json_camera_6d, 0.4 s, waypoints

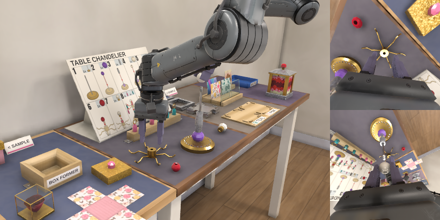R 117 -109 999, -41 90 16, 37 33 -87, 31. L -43 89 985, -3 94 34, -99 -8 15, 45. Base. Camera 483, 3 -94 -34
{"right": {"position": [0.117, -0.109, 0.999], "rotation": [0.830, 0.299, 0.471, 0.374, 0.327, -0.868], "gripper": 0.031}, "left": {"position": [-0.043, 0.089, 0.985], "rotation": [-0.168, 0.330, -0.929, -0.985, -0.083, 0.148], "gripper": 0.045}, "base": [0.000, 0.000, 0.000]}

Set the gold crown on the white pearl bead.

{"right": {"position": [0.117, -0.093, 1.004], "rotation": [0.830, 0.299, 0.471, 0.375, 0.327, -0.868], "gripper": 0.021}, "left": {"position": [-0.042, 0.112, 0.993], "rotation": [-0.168, 0.331, -0.929, -0.985, -0.083, 0.148], "gripper": 0.045}, "base": [0.000, 0.000, 0.000]}
